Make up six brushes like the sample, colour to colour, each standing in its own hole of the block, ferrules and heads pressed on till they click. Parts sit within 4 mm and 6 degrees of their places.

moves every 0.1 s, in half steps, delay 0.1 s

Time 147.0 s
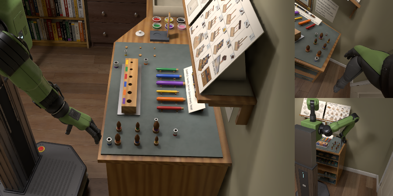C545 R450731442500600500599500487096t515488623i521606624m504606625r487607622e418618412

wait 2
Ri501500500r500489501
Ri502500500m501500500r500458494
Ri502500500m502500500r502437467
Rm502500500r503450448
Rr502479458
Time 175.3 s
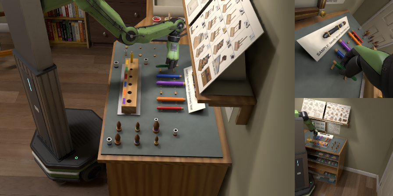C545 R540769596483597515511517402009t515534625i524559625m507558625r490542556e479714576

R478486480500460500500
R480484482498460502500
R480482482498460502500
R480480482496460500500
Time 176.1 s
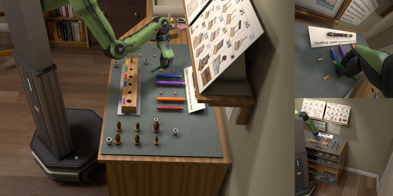C545 R530761587479598499563513424009t515534625i524559625m507558625r490543556e469719556

R487490493496480500500
hold
R500500500500498500500
hold
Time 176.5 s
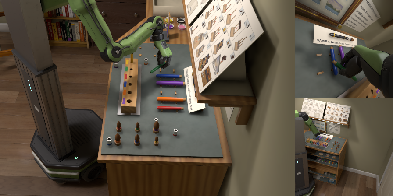C545 R528759586479598494572511432009t515534625i524559625m507558625r490543556e467718553

hold
hold
R498498500
hold
R498500500
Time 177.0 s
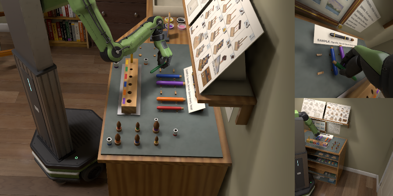C545 R528759586479598494572512432009t515534625i524559625m507558625r490543556e467718553

hold
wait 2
B501500495
B501500481
B500500462
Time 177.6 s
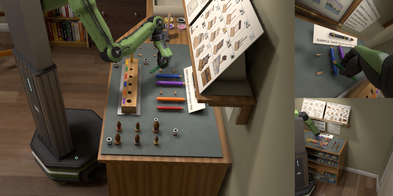C545 R528759583479598495571511430009t515534625i524559625m507558625r490543556e467719552

B499500449
R498500496 B499500448
B500500458
Rt503518494r500501500 B500500476
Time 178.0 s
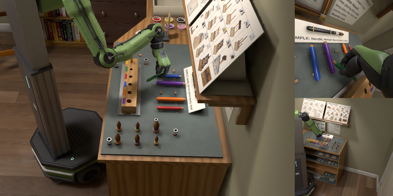C545 R524759563479598498560512421009t515534625i524559625m507558625r490543556e459719541

R502498504
R502498504
hold
hold
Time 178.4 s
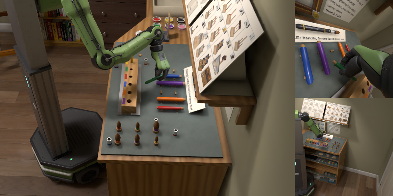C545 R524759562478598498559512420009t516534625i524559625m507558625r490543556e459719540

hold
R493498509505494490500
R486498521510488481500
R477496528514484475500
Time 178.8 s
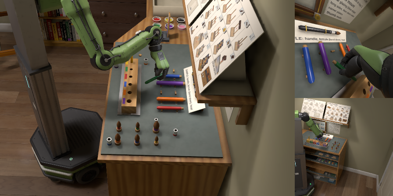C545 R523759564485599501563510423009t516534625i524559625m507558625r490543556e455719538

R475496530519482474500
R475496530521482474500
R475496530523480474500
R477494530523480474500
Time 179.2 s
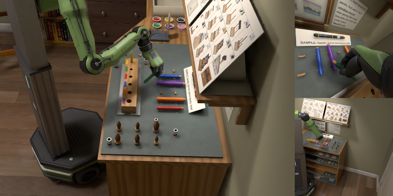C545 R519758570504599513575506434009t516534625i524559625m507558625r490543556e445718529

R477494526524480476500
R477492526526480478500
R477492526526478480500
R480492524528478483500
